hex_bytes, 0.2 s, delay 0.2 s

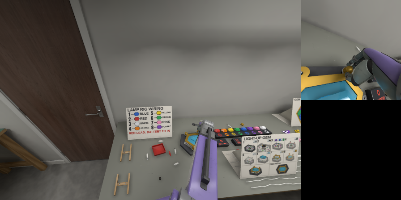R 447 766 595, -1 100 -1, 45 1 89, 17, tips 15 32 122, 24 64 123, 5 64 122, -8 28 68, -16 31 59. Base. Camera 1703, 0 57 82, 100 0 0

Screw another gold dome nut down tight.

80080480C81F800CE2F98800800800800800800800800800800800800800800800800800800
